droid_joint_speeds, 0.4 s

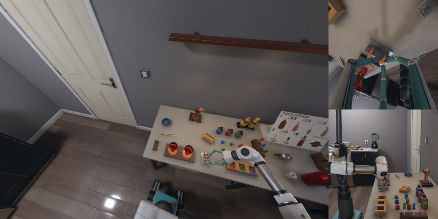R joints 81 74 -87 99 -61 75 4, 456 -229 50, -14 56 -82, -97 -25 0, 22, tips 0 -17 200, 15 9 199, -15 9 199. Torso joints 282. Base. Camera 130 15 980, 58 22 -78, 34 -94 -1

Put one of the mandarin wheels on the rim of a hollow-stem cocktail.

[0.00, 0.00, 0.00, 0.00, 0.00, 0.00, 0.00, 0.93, 0.000, 0.013, 0.000, -0.012, -0.007, 0.000, 0.010, -0.005, 0.000, 0.000, 0.000, 0.000, 0.000]
